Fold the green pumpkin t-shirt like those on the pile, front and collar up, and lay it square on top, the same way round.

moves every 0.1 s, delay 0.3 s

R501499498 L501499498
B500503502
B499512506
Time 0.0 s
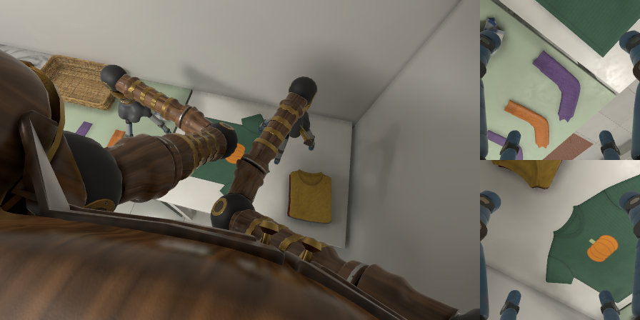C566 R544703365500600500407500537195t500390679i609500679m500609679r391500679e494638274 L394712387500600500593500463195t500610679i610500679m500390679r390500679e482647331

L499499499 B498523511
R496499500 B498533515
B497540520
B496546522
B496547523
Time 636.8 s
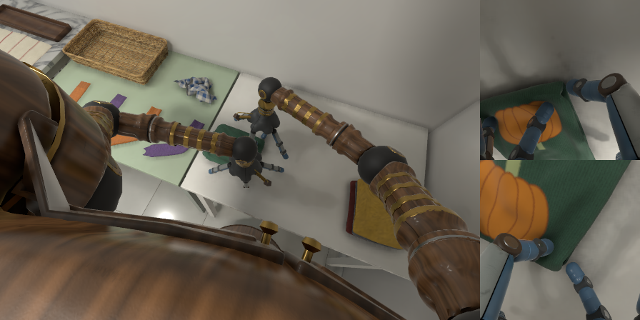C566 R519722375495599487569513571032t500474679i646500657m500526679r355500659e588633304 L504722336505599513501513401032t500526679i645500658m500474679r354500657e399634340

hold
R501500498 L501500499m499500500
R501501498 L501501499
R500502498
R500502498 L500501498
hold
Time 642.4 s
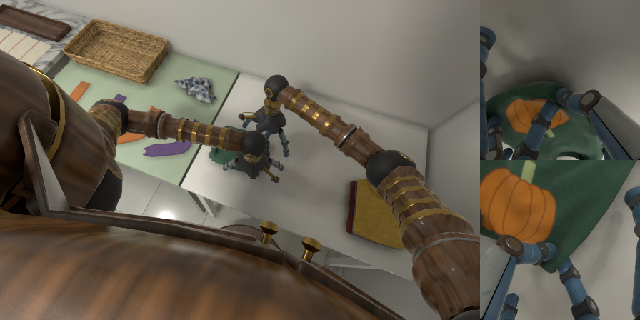C566 R525717372495599486566514574001t500481676i616500677m500501678r384500677e593634301 L511717338506599514499514401000t500505679i616500677m500485677r384500677e405635342

R504499499
hold
hold
hold
hold
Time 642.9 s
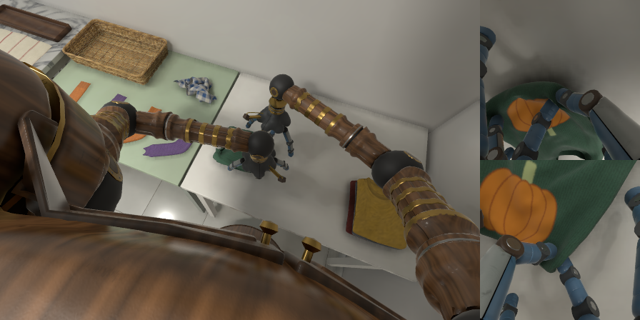C566 R529716372496599486565514575001t500481676i616500677m500501678r384500677e596633301 L516716338505599514500514401000t500505679i616500677m500485677r384500677e410637343

hold
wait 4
R503499499501500501500 L505500497499498501500e507501502
R507498500502500501500 L509500496498496501500
R510499500502499501500 L511499497
R510499501 L511499498500498500500
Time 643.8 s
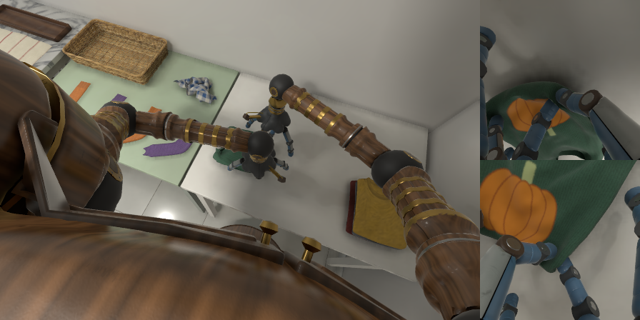C566 R529716372496599486565514575001t500481676i616500677m500501678r384500677e596633301 L516716338505599514500514401000t500505679i616500677m500485677r384500677e410637343

R510499501500499501500 L511499497
R510499501500498501500 L511499498501498500500
R511499501501498501500 L512500499
R512499501501498501500 L513500499500499500500
R512499501 L514499499500499499500
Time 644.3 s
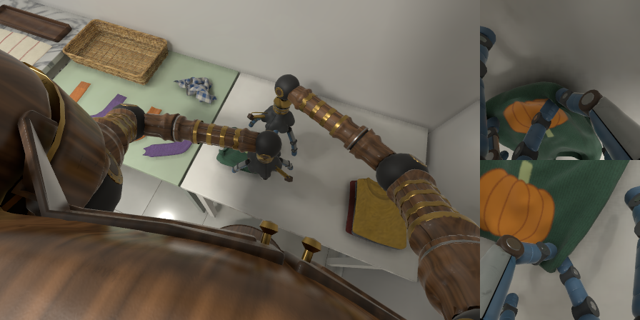C566 R533716373494599488563513576001t500481676i616500677m500501678r384500677e599634299 L521716337504599513504512401000t500505679i616500677m500485677r384500677e415640342

R512499501500499501500 L514499499500498500500
R513499501500498502500 L514499500500498500500
R513500501 L515500500501498499500e515503502
R514500502501499501500 L516500501
R515499502501498501500e508496499 L517499501501499500500
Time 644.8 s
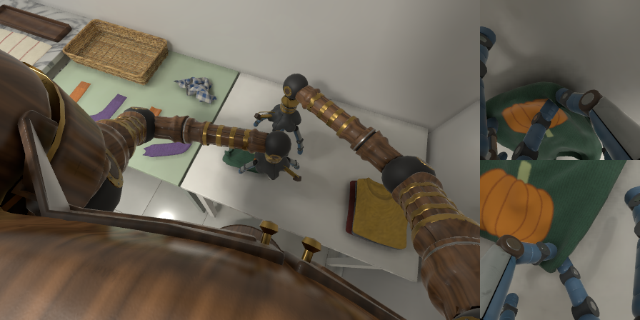C566 R539716374493599488560514578001t500481676i616500677m500501678r384500677e602634297 L528716337503599513507513401000t500505679i616500677m500485677r384500677e423643342

R515498503501498501500e508495499 L517499501500498500500
R516499503501498502500e507496499 L518499502500498499500
R516499503 L518499503501498498500
R517499503501499501500 L519499502
R517499503501498501500 L519499502501499499500
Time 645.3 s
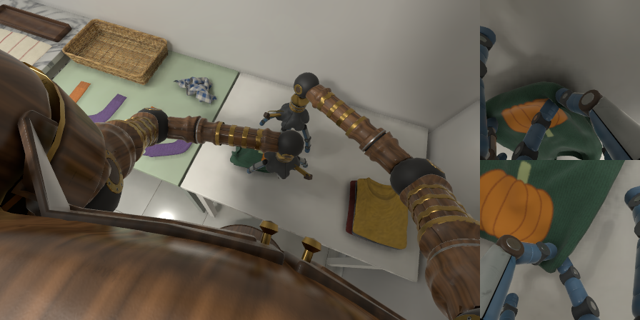C566 R546716376491599489557514581001t500481676i616500677m500501678r384500677e606632295 L537716338503599513511513401000t500505679i616500677m500485677r384500677e431645342

R517499503501498501500 L518499503501499499500
R517499503501499501500 L518499504501499499500
R517499504501500501500 L518499503501499499500e517498503
R517499504501500501500 L518499503e517497504
R517499503501499501500 L518499503500499498500e516497503
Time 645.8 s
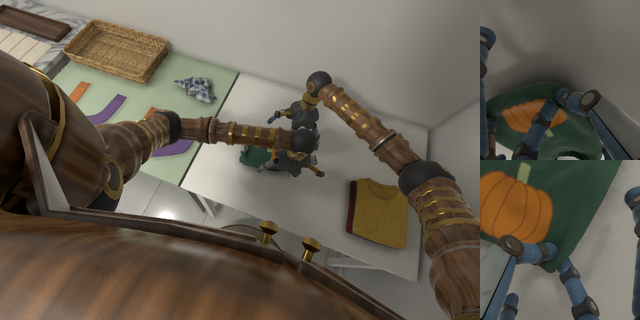C566 R555716378488599490555515582001t500481676i616500677m500501678r384500677e610632293 L546716340504599514513513402000t500505679i616500677m500485677r384500677e441646342

R517498503501499501500 L518499503e516498502
R518498503501500501500 L517499504e517497501
R518499503501500501500 L518499503501500499500e517497501
R518499504 L518499504e517496502
R518499504500500501500 L518499504501500498500e517497502
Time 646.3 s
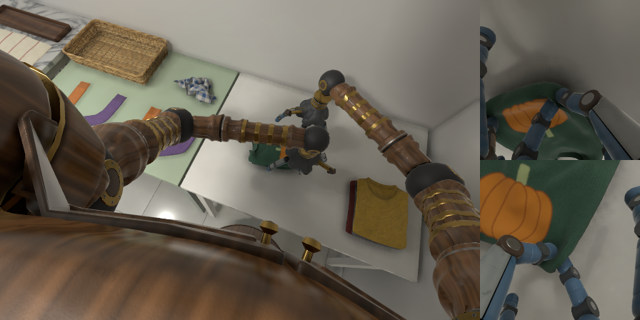C566 R565716381486599491553515584001t500481676i616500677m500501678r384500677e614631291 L557716342505599514516514402000t500505679i616500677m500485677r384500677e450645343

R518498504 L518498504e516496502
R518499504501499501500 L518498504500499498500e517496501
R518499504 L518499503e517495501
R518498503501500501500 L518499503
R517498503 L517499503501500499500
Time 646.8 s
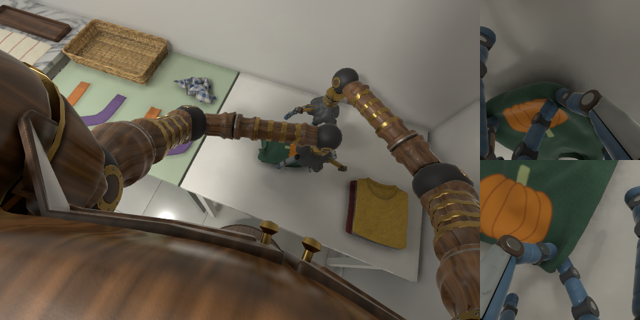C566 R575716383484598492553516584001t500481676i616500677m500501678r384500677e616629290 L567716345506599515516514402000t500505679i616500677m500485677r384500677e459643344

R517499503 L517498504
R516499503 L516498504
R516498504501500500500 L516499504500500498500
R516498504 L516499503
R516499503 L515498503
